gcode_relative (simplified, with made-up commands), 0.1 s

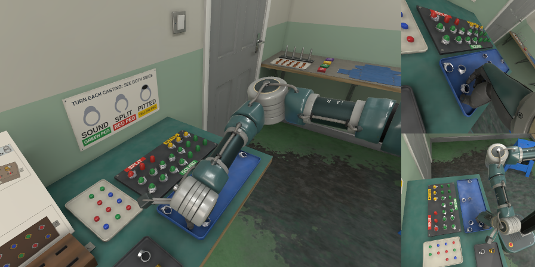R 506 -48 19, -1 0 -100, 41 -91 0, 18, tips 15 24 125, 15 70 125, 7 43 74, -10 40 66, -21 39 60. Base. Camera 322 292 550, 35 -76 -55, -90 -43 1

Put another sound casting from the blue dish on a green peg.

G91 G1 X-0.2 Y-0.1 Z0.6 A0.0 B0.0 C0.0 S17.1
M100 (thumb) 0.4 1.1 0.2
M100 (middle) 0.0 0.0 -1.6
M100 (little) -0.2 0.5 -1.1
